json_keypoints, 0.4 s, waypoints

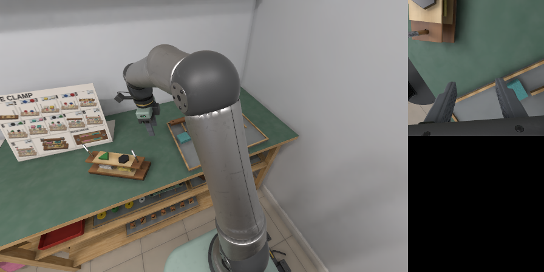R 537 122 943, 0 0 -100, 94 -34 0, 51. Base. Camera 7 118 1393, 64 -28 -72, -39 -92 0
{"arm": {"points": [537.1, 122.7, 1063.3, 503.6, 134.5, 943.3, 570.2, 110.3, 943.2]}, "base": [0.0, 0.0, 0.000]}

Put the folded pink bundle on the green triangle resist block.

{"arm": {"points": [561.1, -16.3, 1037.8, 526.9, -10.1, 917.6, 596.7, -22.5, 918.0]}, "base": [0.0, 0.2, 0.000]}
